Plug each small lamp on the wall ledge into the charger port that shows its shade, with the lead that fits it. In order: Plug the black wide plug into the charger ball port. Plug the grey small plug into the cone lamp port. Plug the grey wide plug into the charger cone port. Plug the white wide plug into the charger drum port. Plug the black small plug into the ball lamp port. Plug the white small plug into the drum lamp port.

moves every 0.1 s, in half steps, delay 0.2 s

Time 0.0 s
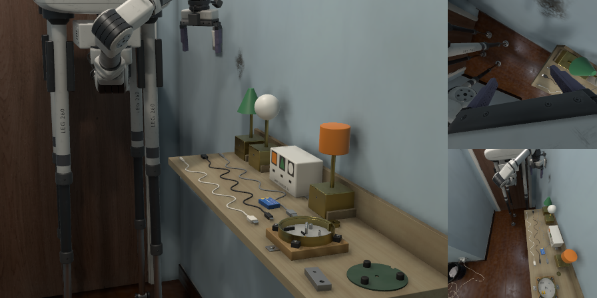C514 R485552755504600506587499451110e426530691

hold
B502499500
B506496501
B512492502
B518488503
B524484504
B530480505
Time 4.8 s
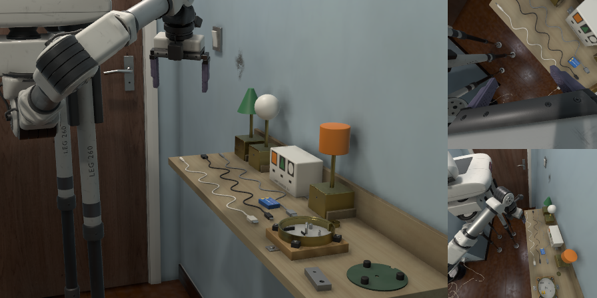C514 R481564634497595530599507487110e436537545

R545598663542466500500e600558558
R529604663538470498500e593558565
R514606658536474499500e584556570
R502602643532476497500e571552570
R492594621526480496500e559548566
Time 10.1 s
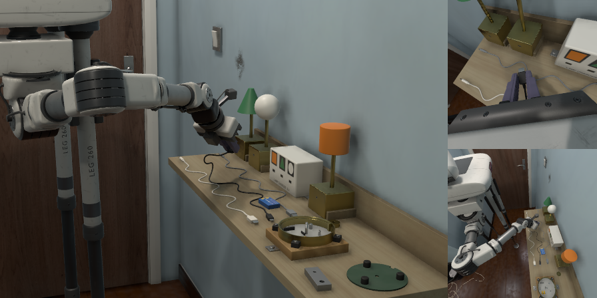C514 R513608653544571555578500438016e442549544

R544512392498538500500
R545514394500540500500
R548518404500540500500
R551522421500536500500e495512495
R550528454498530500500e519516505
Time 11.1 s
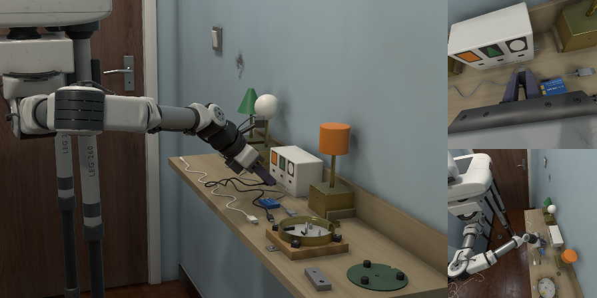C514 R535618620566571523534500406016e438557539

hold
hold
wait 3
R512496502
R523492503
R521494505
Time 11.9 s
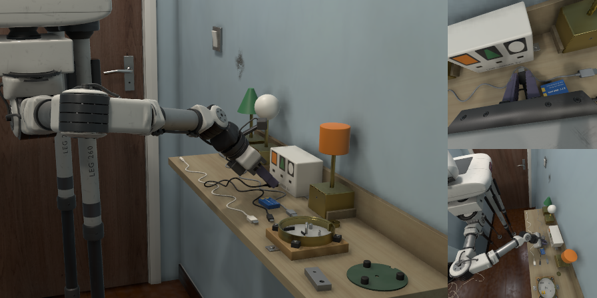C514 R536618620566571523533500406016e439557540

R515498504500502500500
R510500502
R509500503
R509500503
R507500503
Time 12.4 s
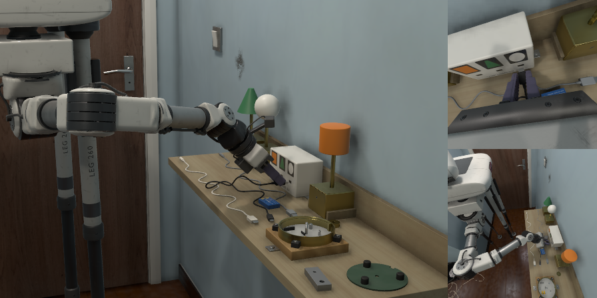C514 R540617621566571523532500405016e442557542

R509500503
R509500503
R513500504
R517500505
R521500507
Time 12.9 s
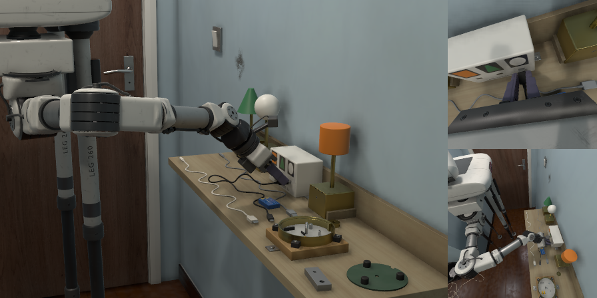C514 R542617622566572522532500405016e444557543

R524500509
hold
R517500505
hold
hold
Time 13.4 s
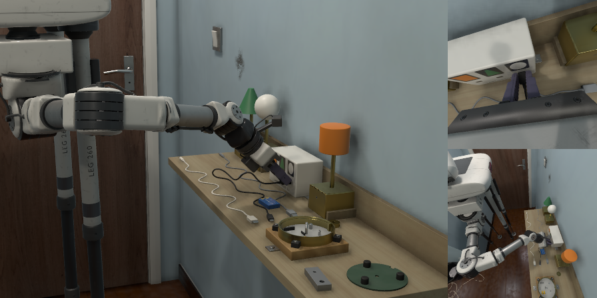C514 R543617622565573522532500405016e445557544

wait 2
R507500503e500500500
R500500500e493498495
R498500500
R498500500
hold
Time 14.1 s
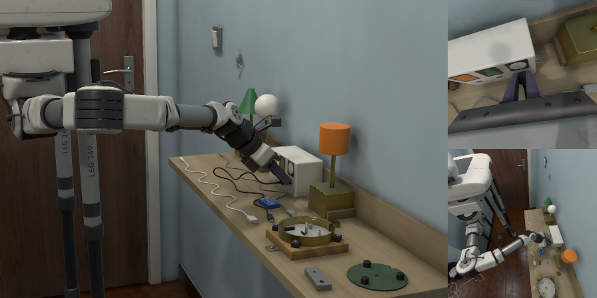C514 R543617622566572522532500405016e445557544

hold
R498500500500500500510
hold
hold
hold
hold
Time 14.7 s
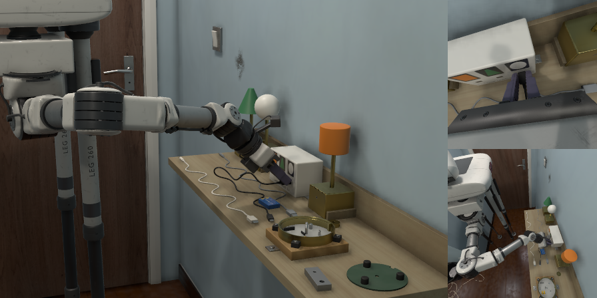C514 R543617623567571522532500405024e445557544

hold
R496494499500496500500
R490484498500490500500
R480470503500482500500
R468458513502474500500
R459460537502466500500
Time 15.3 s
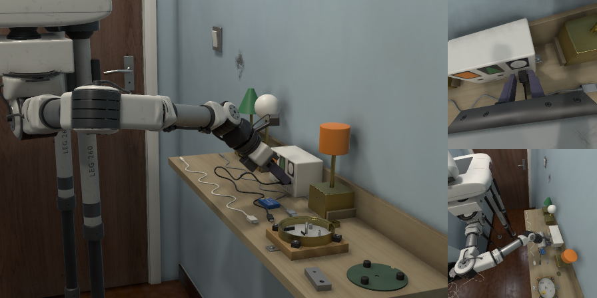C514 R542615622565571525537500407026e442554542

R454478568500462500500
R456496594500462498500e522498515
R455504604500462498500
R455506606502462500500
R455506604502462500500
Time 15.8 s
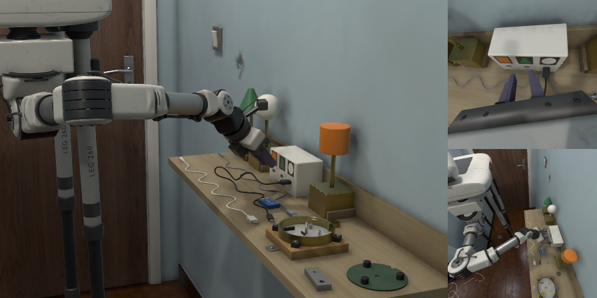C514 R531609638555571544563500423026e443552544

R457506602500462500497
R455506602500462500500
R455506602502462500500
R455504600502462500500
R455504600500462500500
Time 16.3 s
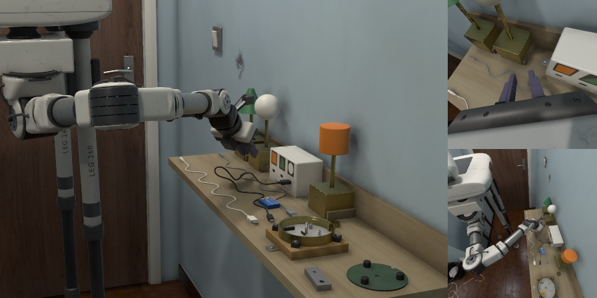C514 R519611665536571561586500449023e455558553

R455504602500462500500
R457508600502462500500
R458510595502462500500
R466516580502466500500
R477524558502470498500
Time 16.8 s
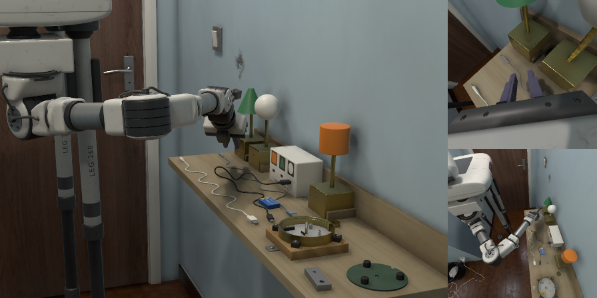C514 R508612692513570570598501481023e469566568

R487526534500476498500
R493520517500484500500
R497510509500490500500
hold
hold
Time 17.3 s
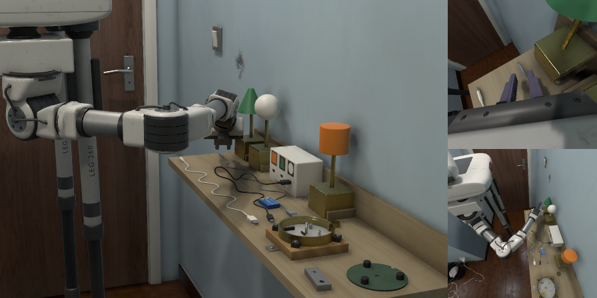C514 R503618703498570571600500503023e474575576

hold
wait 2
R500510514
R498518529
R496526537
R497530535
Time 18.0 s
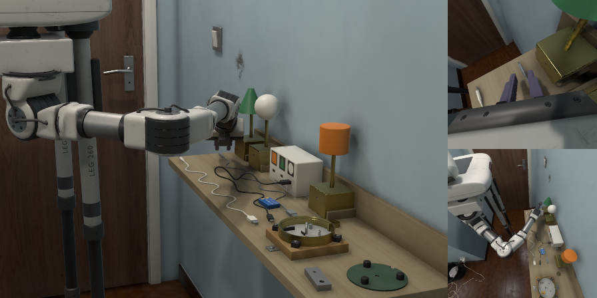C514 R503619705497570571600500504023e475575579

R500528524
R500520512
R498512502
R500506500
hold
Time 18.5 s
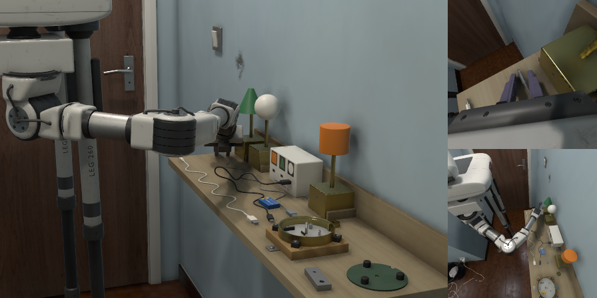C514 R503625711497570571600500504023e477578584

R500506500500500500477
hold
hold
hold
hold
hold
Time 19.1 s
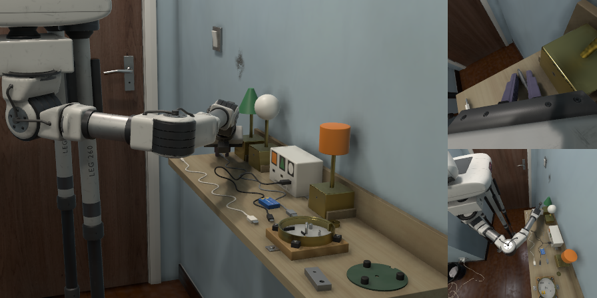C514 R503625711497570572600500504008e477578583

hold
hold
R500490500498506500500
R500472500498512502500
R500454500500520500500
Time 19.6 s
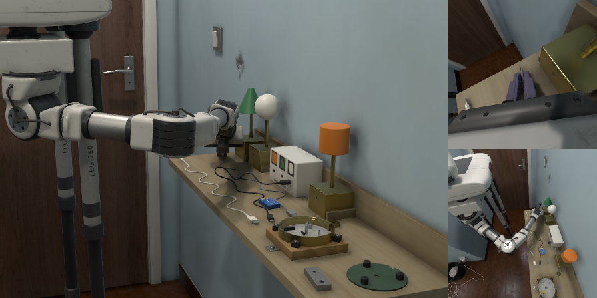C514 R503625711498570571600500503007e477577583

R499452496500528500500
R497462494500534500500
R497476492500536502500
R497486490500538502500
R497492490500538502500
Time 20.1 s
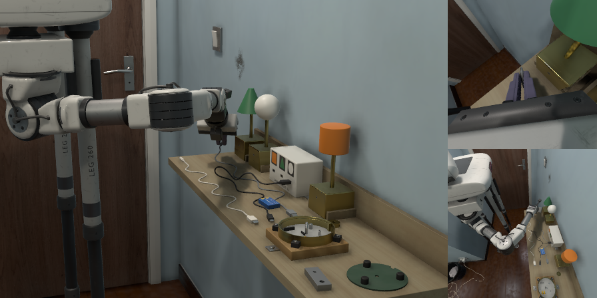C514 R503614710516570570597500478007e475560582

R497494490498538500500
R497496490498540500500
R496496488500540500500
R496498488500540502500
R498500488500540502500
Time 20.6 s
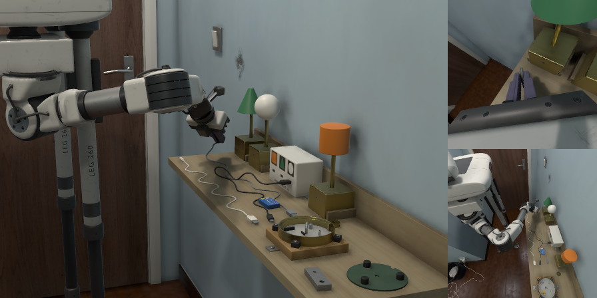C514 R502613708539570560584499445007e475554584

R498500490500540500500
R500502490500538500500e509496533
R502502490500538500500
R506504489498538500500
R509506493498538500500
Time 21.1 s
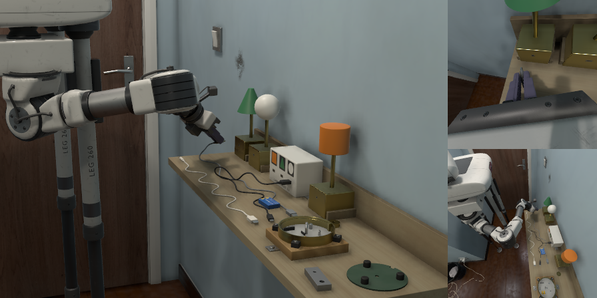C514 R502612704559570541557500418007e477555591

R518512497500534500500
R523514503500528500500
R525514504500520502500
R523512505500512502500
R515506504500506500500
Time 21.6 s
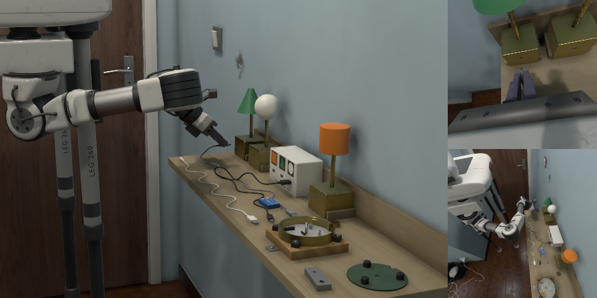C514 R506615704567570526536500407007e480556601

hold
hold
hold
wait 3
R504498501500496500500
R509496503500494500500
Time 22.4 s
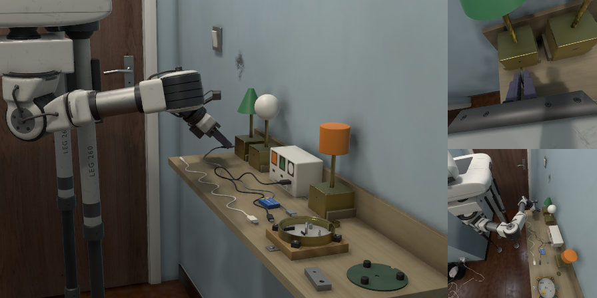C514 R508616705567570524533500406007e480557603

R509496503
R509498503
R509500503
R509502503
R509500503
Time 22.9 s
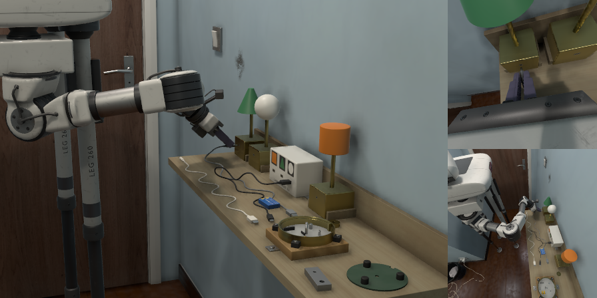C514 R510615705567570526536500407007e480557602

R509500505
R511500506e500494502
R513498506
R517498507
R519500507
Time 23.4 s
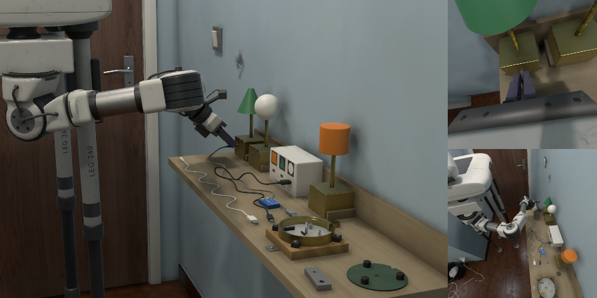C514 R512615706566570525536500407007e480557603

R517500505
hold
hold
hold
hold
R504500501
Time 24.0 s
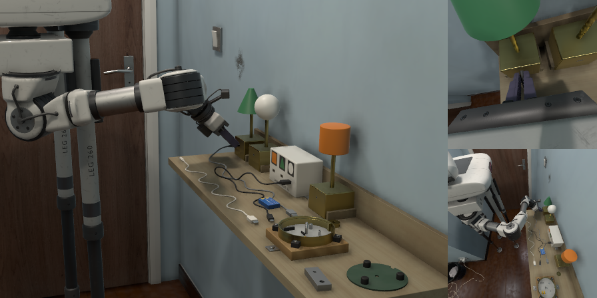C514 R513615706566571525536500407007e480557603

R498500500
R498500498
hold
hold
R498500500500500500510
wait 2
